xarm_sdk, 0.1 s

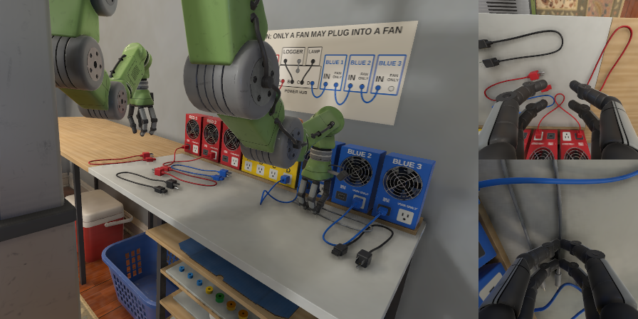R 571 -150 16, 0 0 -100, -99 17 0, 0, tips 19 -2 147, 18 8 148, -18 7 148, -18 -5 147. L 370 454 155, 9 0 -100, 0 100 0, 34, tips 18 25 147, 18 -25 147, -18 -25 147, -18 25 147. Base. Camera -169 -461 344, 75 62 -26, 65 -75 9
right.set_servo_cartesian([571.2, -149.8, 16.1, -179.8, -0.2, -99.7])
right.set_gripper_position(0)
right.move_thumb(18.6, -1.8, 147.4)
right.move_index(18.4, 8.5, 148.0)
right.move_middle(-18.4, 7.0, 147.7)
right.move_ring(-18.4, -4.7, 147.4)
left.set_servo_cartesian([369.7, 454.4, 155.4, 179.7, 4.9, -180.0])
left.set_gripper_position(228)
left.move_thumb(18.4, 24.7, 146.5)
left.move_index(18.4, -25.1, 146.7)
left.move_middle(-18.4, -25.4, 147.0)
left.move_ring(-18.4, 25.3, 146.9)
base.move(0.0, 0.0, 0.0)

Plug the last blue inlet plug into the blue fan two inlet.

right.set_servo_cartesian([568.8, -159.7, 14.9, -179.8, -0.2, -99.7])
right.move_thumb(18.6, 13.3, 138.9)
right.move_index(18.4, -14.2, 136.2)
right.move_middle(-18.4, -14.5, 136.5)
right.move_ring(-18.4, 16.7, 135.5)
left.set_servo_cartesian([370.0, 454.2, 155.4, 179.7, 4.9, -180.0])
left.move_thumb(18.4, 25.1, 147.1)
left.move_index(18.4, -25.0, 147.0)
left.move_middle(-18.4, -25.9, 147.0)
left.move_ring(-18.4, 25.6, 146.9)
